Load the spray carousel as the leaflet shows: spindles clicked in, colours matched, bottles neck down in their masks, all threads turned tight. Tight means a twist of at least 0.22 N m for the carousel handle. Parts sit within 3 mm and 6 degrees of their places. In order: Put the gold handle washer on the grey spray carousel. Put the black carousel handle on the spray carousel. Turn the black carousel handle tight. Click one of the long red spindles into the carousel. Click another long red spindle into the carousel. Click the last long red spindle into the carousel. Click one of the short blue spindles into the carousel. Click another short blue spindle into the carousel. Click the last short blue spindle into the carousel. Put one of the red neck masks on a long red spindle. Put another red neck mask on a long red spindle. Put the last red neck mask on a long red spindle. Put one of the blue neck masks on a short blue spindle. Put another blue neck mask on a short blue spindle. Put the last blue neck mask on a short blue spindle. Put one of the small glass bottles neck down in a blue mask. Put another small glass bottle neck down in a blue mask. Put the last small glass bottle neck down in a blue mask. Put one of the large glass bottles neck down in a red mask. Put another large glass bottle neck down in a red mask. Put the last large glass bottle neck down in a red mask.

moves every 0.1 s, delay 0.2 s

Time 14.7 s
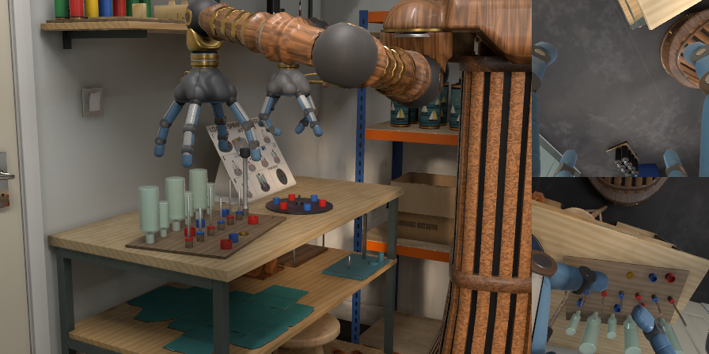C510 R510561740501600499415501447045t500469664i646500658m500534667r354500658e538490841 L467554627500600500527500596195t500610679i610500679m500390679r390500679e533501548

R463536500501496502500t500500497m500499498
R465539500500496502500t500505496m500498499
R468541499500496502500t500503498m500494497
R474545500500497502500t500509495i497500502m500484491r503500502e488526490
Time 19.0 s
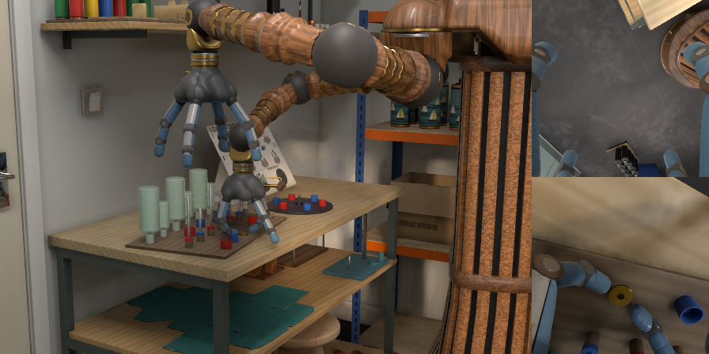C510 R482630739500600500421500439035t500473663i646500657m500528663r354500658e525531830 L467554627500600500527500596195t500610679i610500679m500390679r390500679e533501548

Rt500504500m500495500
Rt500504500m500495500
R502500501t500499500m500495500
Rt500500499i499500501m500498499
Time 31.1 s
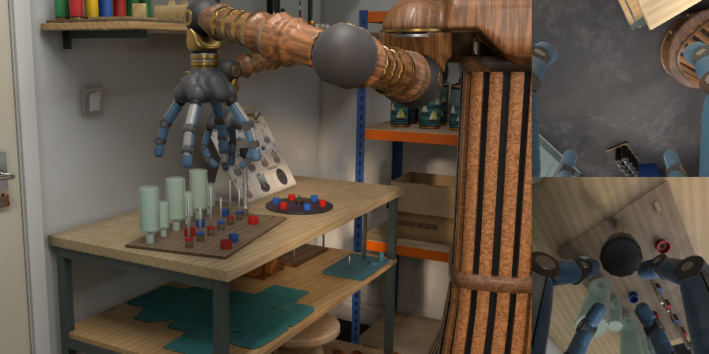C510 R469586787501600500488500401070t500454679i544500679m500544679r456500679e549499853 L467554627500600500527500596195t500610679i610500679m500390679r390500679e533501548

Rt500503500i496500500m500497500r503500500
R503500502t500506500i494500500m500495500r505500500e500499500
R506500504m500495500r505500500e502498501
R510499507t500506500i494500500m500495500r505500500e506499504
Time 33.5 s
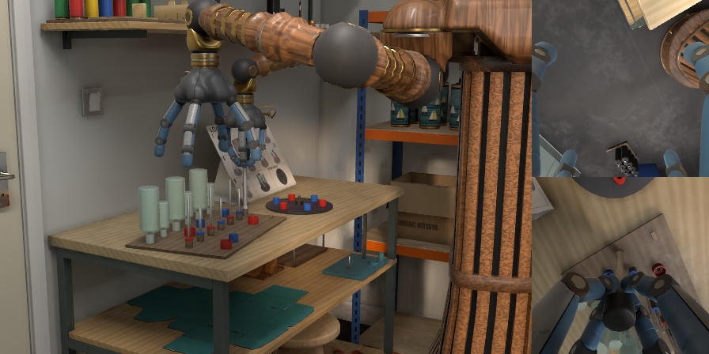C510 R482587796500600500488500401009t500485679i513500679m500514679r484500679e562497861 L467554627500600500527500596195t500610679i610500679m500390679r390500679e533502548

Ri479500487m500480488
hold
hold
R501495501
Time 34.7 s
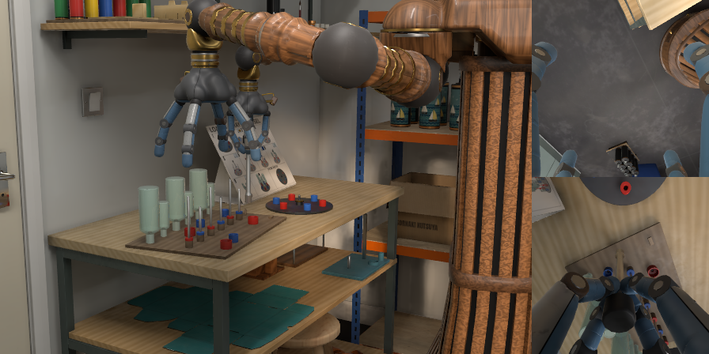C510 R486575800500600500502500400008t500486678i512500679m500513679r485500679e569491863 L467554627500600500527500596195t500610679i610500679m500390679r390500679e533501548

R524491520500483500500
R526492522500483500500
R527492523501483500500
R528493523501482499500e532500509
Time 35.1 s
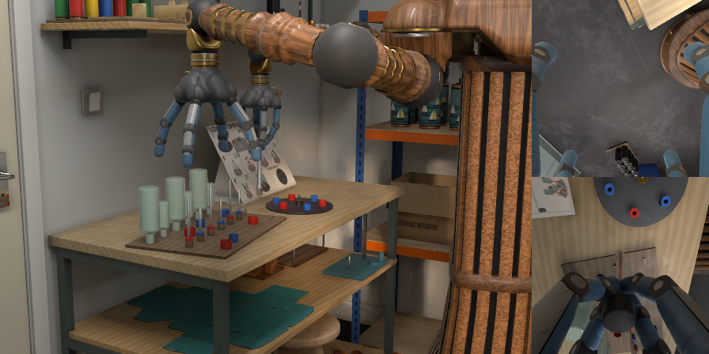C510 R496571809499600500528500404008t500486678i512500679m500513679r485500679e582491868 L467554627500600500527500596195t500610679i610500679m500390679r390500679e533502548

R528493524500482499500e532500507
R528494524500483499500e534502507
R527495523500483500500e534504506
R526496522500483500500e533505505
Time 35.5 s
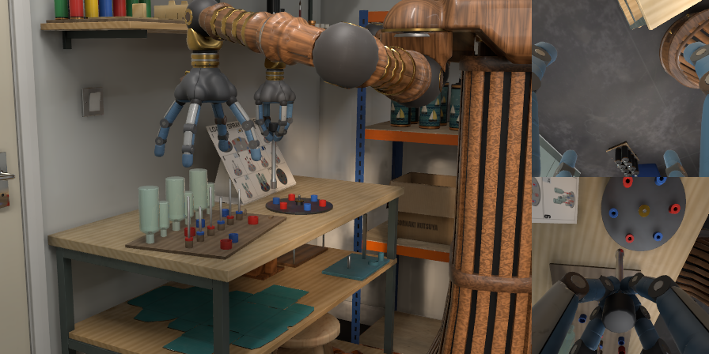C510 R508568819500600500553500415008t500486678i512500679m500513679r485500679e598491872 L467554627500600500527500596195t500610679i610500679m500390679r390500679e533502548

R526497521500483499500e531506504
R524499520500482499500e528508503
R521502518500483499500i479499487r522499487e524508502
R518506515500484499500e520509502
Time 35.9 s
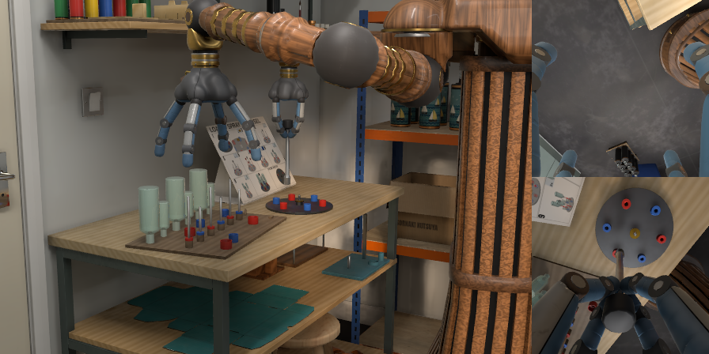C510 R519567829499600500574500432008t500486678i512500679m500513679r485500679e613494874 L467554627500600500527500596195t500610679i610500679m500390679r390500679e533502548

R516510513500485499500e516512502
R513513510500488500500e512511501
R509514507501492500500
R506512503501495500500
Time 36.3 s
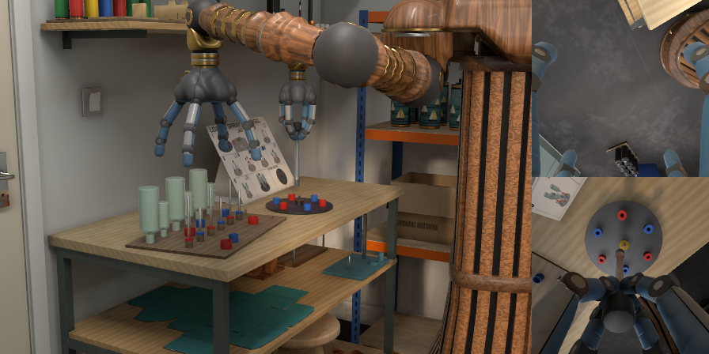C510 R525572835500600499587500450008t500486678i512500679m500513679r485500679e622498874 L467554627500600500527500596195t500610679i610500679m500390679r390500679e533502548

R503510501
R501505500
R501501500500500500500
hold
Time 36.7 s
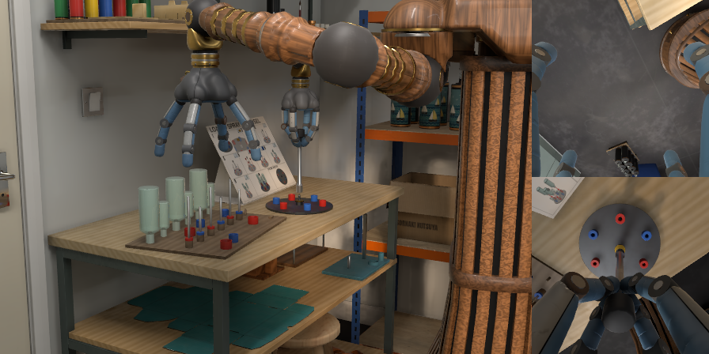C510 R526577836500600500589500454008t500486678i512500679m500513679r485500679e623501875 L467554627500600500527500596195t500610679i610500679m500390679r390500679e533502548

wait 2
R501500499
R501501499
R501502499
R500503499
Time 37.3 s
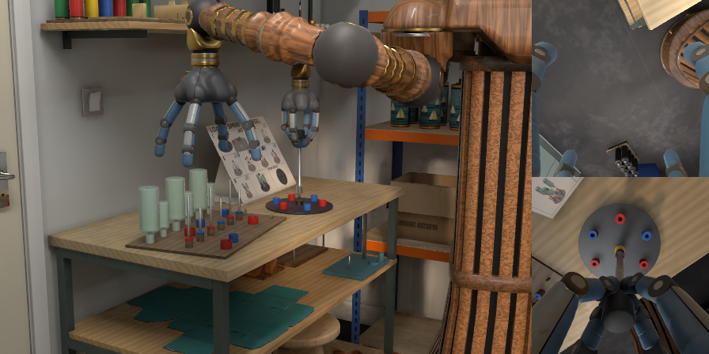C510 R527577836500600500589500454008t500486678i512500679m500513679r485500679e623502875 L467554627500600500527500596195t500610679i610500679m500390679r390500679e533501548

R501504499
R501504499
R501504500
R502504500
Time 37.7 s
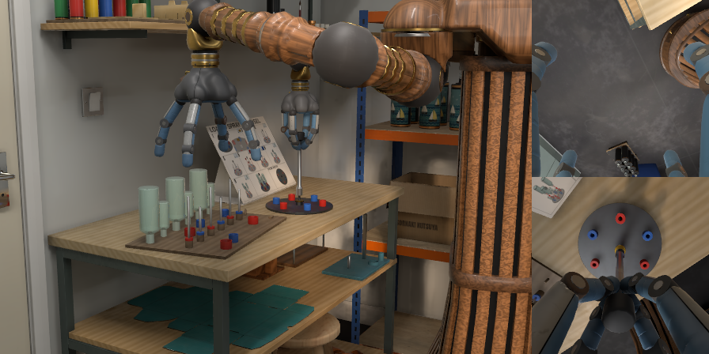C510 R526579835500600500589500454008t500486678i512500679m500513679r485500679e623503875 L467554627500600500527500596195t500610679i610500679m500390679r390500679e533502548

R502505500
R502505499
R501505499
R501504500
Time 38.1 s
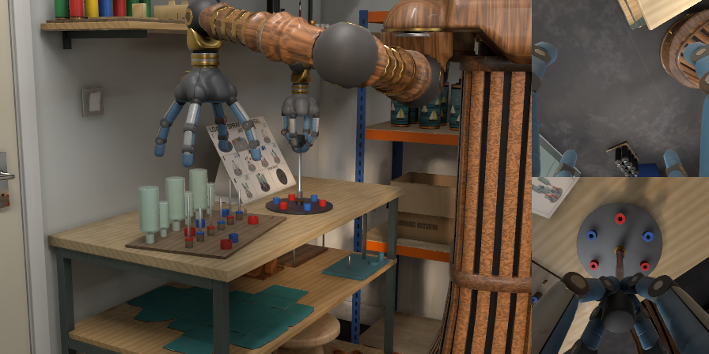C510 R527582835500600500589500454008t500486678i512500679m500513679r485500679e623505875 L467554627500600500527500596195t500610679i610500679m500390679r390500679e533502548

R501499500t500514492i479498487m499481489r521498488
hold
hold
hold
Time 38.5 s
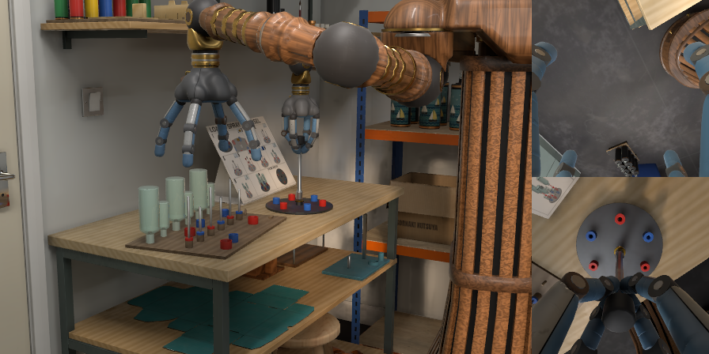C510 R527582836500600500589500454008t500485678i512500679m500513679r485500679e623505875 L467554627500600500527500596195t500610679i610500679m500390679r390500679e533502548

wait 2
R501499499500512500500
R501499499500525500500
R501500499500536500500e498496500
R502500499500543500500
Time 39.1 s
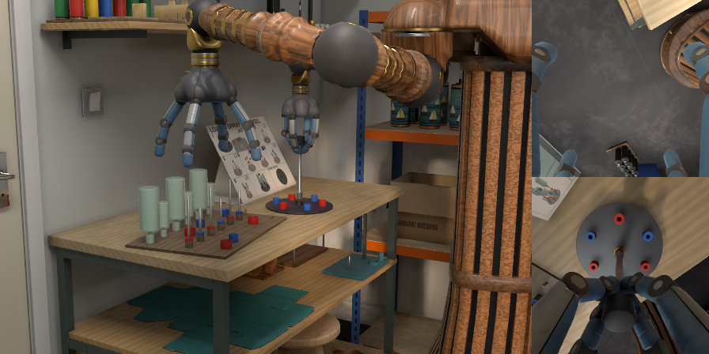C510 R527582835500600500582500443008t500485679i513499679m500513679r485500679e623505875 L467554627500600500527500596195t500610679i610500679m500390679r390500679e533502548

R501499499500546500500e499495500
R501499499500547500500
R501500499500547500500e496493499
R501500499500547500500
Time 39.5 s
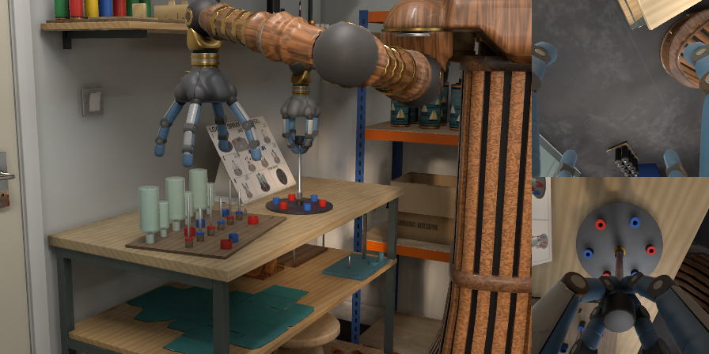C510 R527582835500600500531500405008t500485679i513499679m500513679r485500679e623503875 L467554627500600500527500596195t500610679i610500679m500390679r390500679e533501548

R501499499500546500500e496493499
R501500499500546500500
R501500499500547500500e496494499
R501499499500547500500
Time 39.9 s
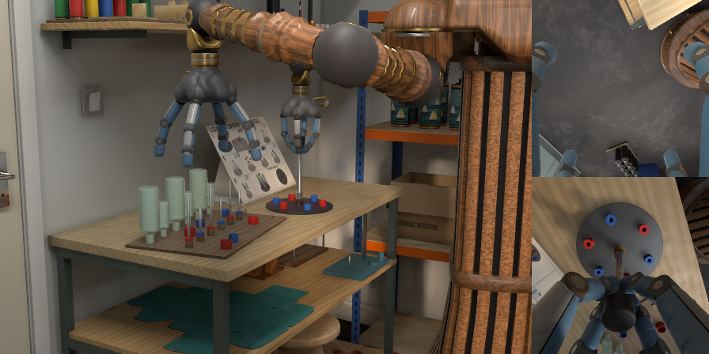C510 R527582835500600500462500408008t500485679i512499679m500513679r485500679e623500875 L467554627500600500527500596195t500610679i610500679m500390679r390500679e533501548

R501500499500547500500e498495500
R501500500499547500500
R501500500500547500500e496492499
R501500500500547500500
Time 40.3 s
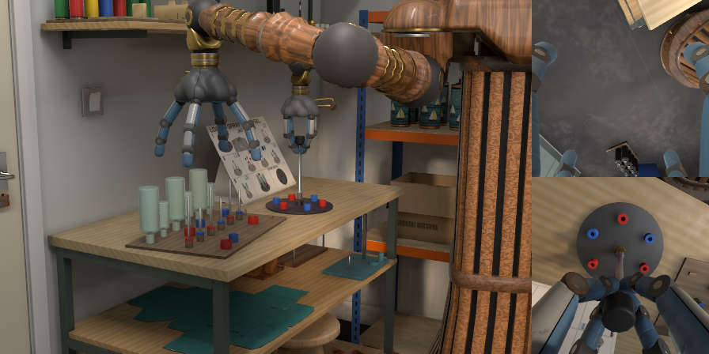C510 R526582835500600500410500456008t500485679i512499679m500513679r485500679e622497874 L467554627500600500527500596195t500610679i610500679m500390679r390500679e533501548

R501500499500546500500e497493499
R501500500500546501500
R501500500500547501500e496492498
R501500500500547500500
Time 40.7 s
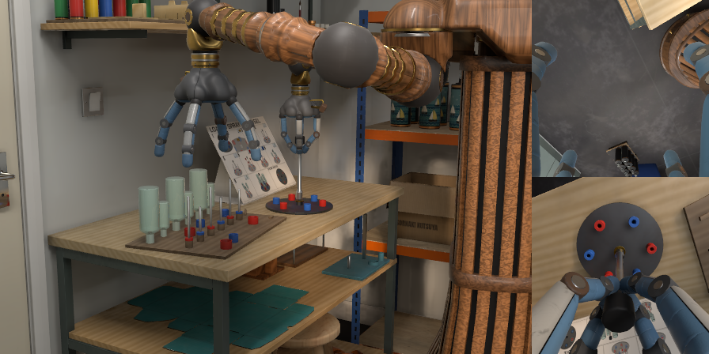C510 R526582835500600500403500525008t500485679i512499679m500513679r485500679e622494874 L467554627500600500527500596195t500610679i610500679m500390679r390500679e533502548

R501500500500547500500e496492499
R501500500500547500500
R502500500500546501500t500515491i479499487m498482489r521497487e498492498
R502500500500546501500
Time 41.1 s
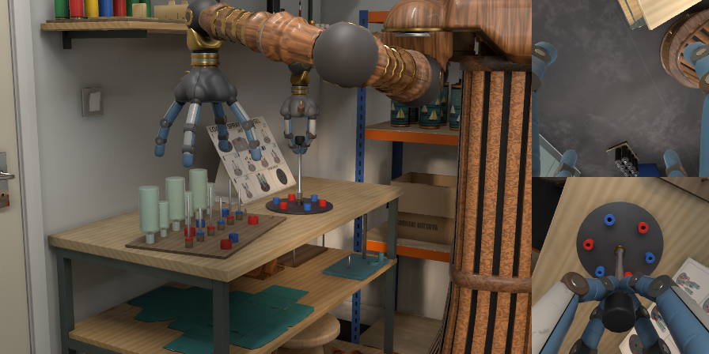C510 R526582835500600501444499583008t500485679i513499679m500513679r485500679e621490873 L467554627500600500527500596195t500610679i610500679m500390679r390500679e533501548

R502500500499547500500e498491498
R501500500499546500500
R501500499500540500500
R502499499500532500500e497493498
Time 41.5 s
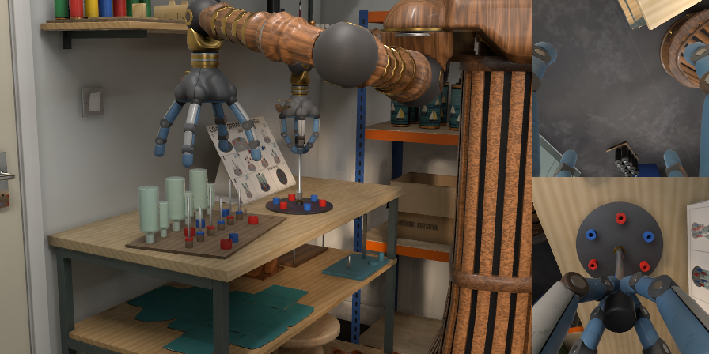C510 R526582836500600500511500599008t500485679i513499679m500513679r485500679e620486872 L467554627500600500527500596195t500610679i610500679m500390679r390500679e533501548

R502499499500520500500
hold
hold
R501500499500487501500t500513492i482500489m498484490r518498489
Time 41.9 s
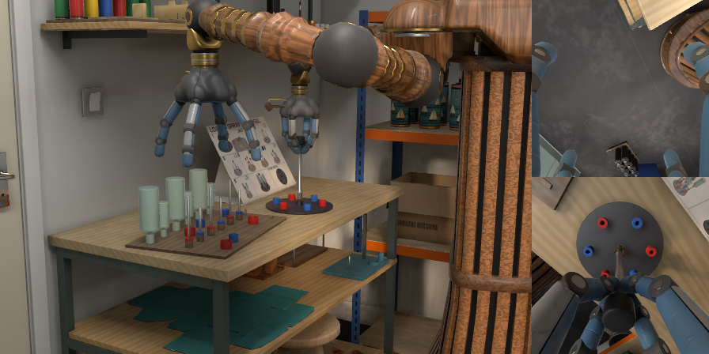C510 R526582836501600500550500587008t500485678i513499679m500513679r485500679e620483871 L467554627500600500527500596195t500610679i610500679m500390679r390500679e533502548

R501500499500474501500t500505497i492500496m499493496r508499496
R501500499500464500500t500499500i500499500m501500500r500501500e499509503
R501500499500457500500t500499500i501499500m501501500r499500500
R502500499500453500500t500498500i502499500m501502500r499500500e499508502
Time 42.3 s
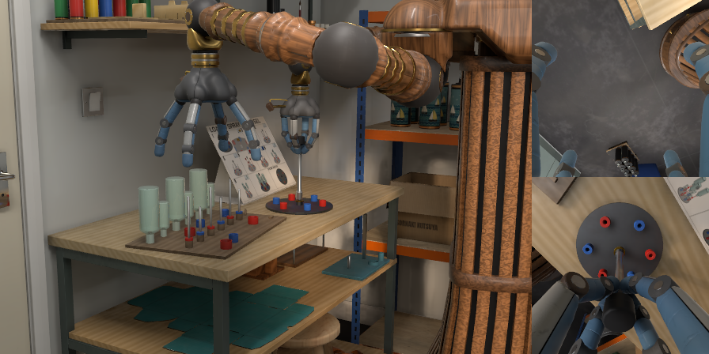C510 R526582836500600500527500596009t500485679i513500679m499514679r484499679e621486872 L467554627500600500527500596195t500610679i610500679m500390679r390500679e533502548

R501500500500452500500i502499499m501502499r498500499
R501499500500453500500t500496500i504499499m500504499r496500500
R501498500500454500500t500490500i512500499m500510500r490501500e499509502
R501498500500454500500t500485500i516500500m500515500r486501500
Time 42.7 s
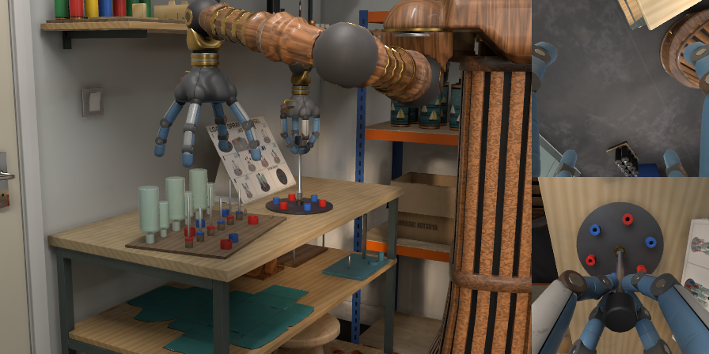C510 R526582835500600500458500591014t500483679i516500679m500516679r483499679e622490873 L467554627500600500527500596195t500610679i610500679m500390679r390500679e533502548

R501497500500453500500t500489500m500513500e499508502
R501498500500453500500
R501498500501454500500e497505501
R501498500501454500500
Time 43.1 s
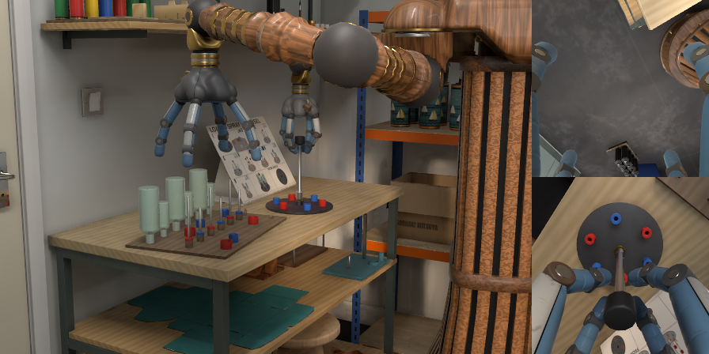C510 R526581835500600500409500541041t500469679i531500679m500530678r470500679e623494874 L467554627500600500527500596195t500610679i610500679m500390679r390500679e533501548

R501497500500454500500r499500500e498506501
R501498500500454500500
R501498500500454500500e497507501
R501498499500454500500
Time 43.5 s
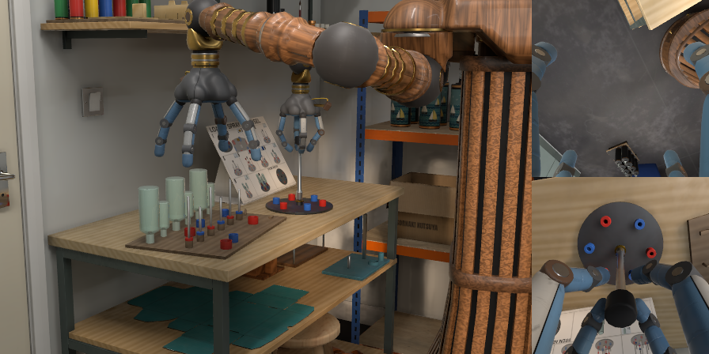C510 R526580836500600500404499472044t500468679i532500679m500532678r468500679e623497874 L467554627500600500527500596195t500610679i610500679m500390679r390500679e533502548

R501497500500454500500e497506501
R501497500500454500500
R501498500500454500500e497505501
R501498499501454500500
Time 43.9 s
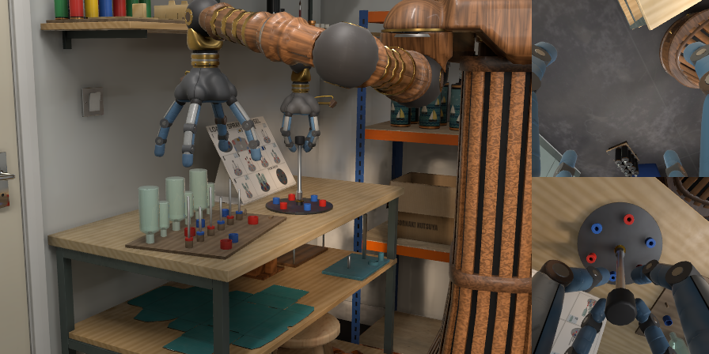C510 R526580836500600499445499416044t500468679i532500679m500532678r468500679e623500875 L467554627500600500527500596195t500610679i610500679m500390679r390500679e533501548

R501497500501454500500
R501498500500454500500e498506501
R501498500500454500500
R501497499500454500500e497505501
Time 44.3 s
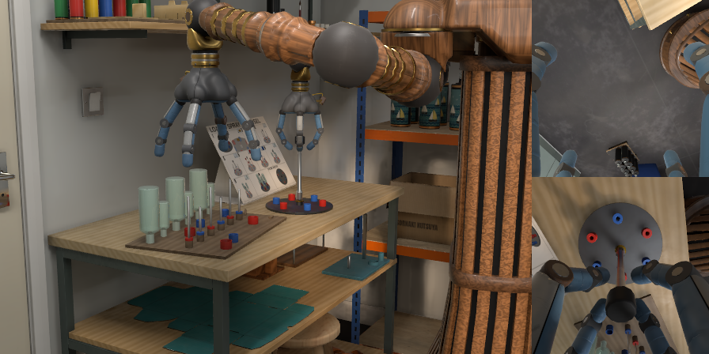C510 R526579836500600500513500401044t500468679i532500679m500532678r468500679e623502875 L467554627500600500527500596195t500610679i610500679m500390679r390500679e533502548

R501497499500454500500
R501498500500454500500e498504501
R501498500500454500500
R501495499500461500500
